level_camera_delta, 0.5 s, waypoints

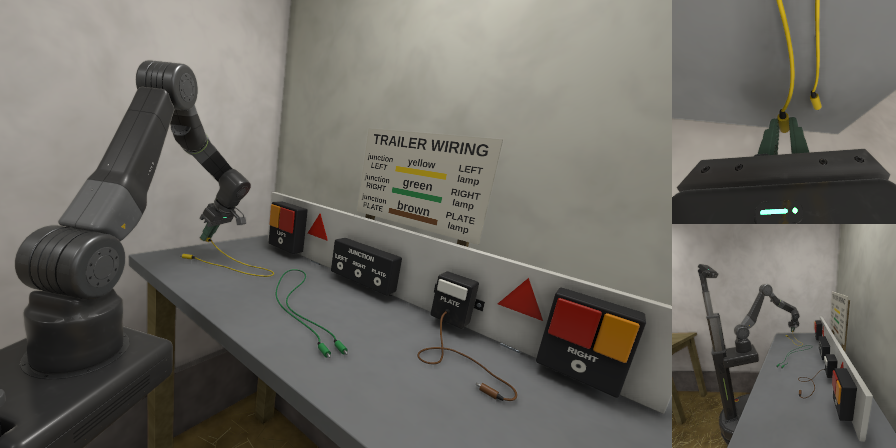R -407 363 1140, -45 87 18, -37 0 -93, 14. Base. Camera 436, 3 23 97, 99 -12 0

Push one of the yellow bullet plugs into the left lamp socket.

R559489514501566499486
